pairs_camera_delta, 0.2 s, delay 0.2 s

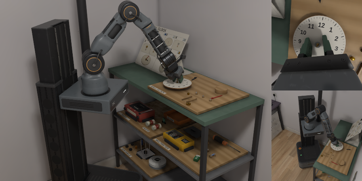R 246 -67 1937, 38 56 74, 79 21 -57, 34. Base. Camera 765, -4 -92 -39

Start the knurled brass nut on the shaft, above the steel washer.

position x=+1 y=-18 z=-27 rotation rx=-6.3 ry=-8.8 rz=-12.3 | base forward=+0 left=+0 turn_left=+0.0
